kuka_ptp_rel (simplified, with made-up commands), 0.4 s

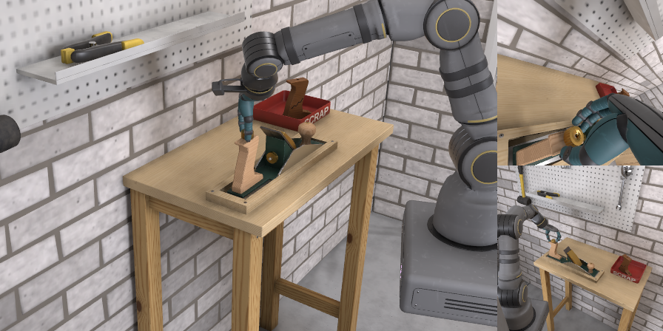R joints -9 15 0 95 -39 69 96, 501 -31 143, 0 1 -100, 30 -95 -1, 31, tips 13 18 104, 20 61 105, 5 61 105. Torso joints 442. Base. Camera 247 1173 669, 18 -88 -44, -98 -22 3

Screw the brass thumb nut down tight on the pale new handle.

PTP_REL {A1 8.63, A2 -9.16, A3 -1.30, A4 10.84, A5 21.55, A6 -27.17, A7 -56.48}
GRIP(31.4)
SET_index({index_x -0.5, index_y -1.1, index_z 0.7})
